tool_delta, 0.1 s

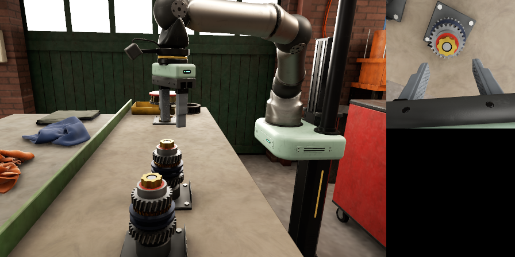R -44 134 567, 0 100 -1, -57 1 82, 60. Base. Camera 328, 0 27 96, 100 -2 0

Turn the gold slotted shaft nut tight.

R465509478500500500500 B500500500
